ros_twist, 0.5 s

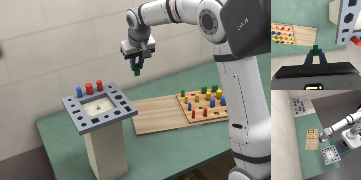R 642 -30 1154, 31 -7 -95, 18 98 -1, 19. Camera -229 483 1738, 72 -41 -56, -54 -84 -7

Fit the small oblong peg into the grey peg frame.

twist: {linear: {x: -0.056, y: 0.207, z: 0.047}, angular: {x: 0.00, y: 0.00, z: 0.12}}
gripper: {position: 0.011}
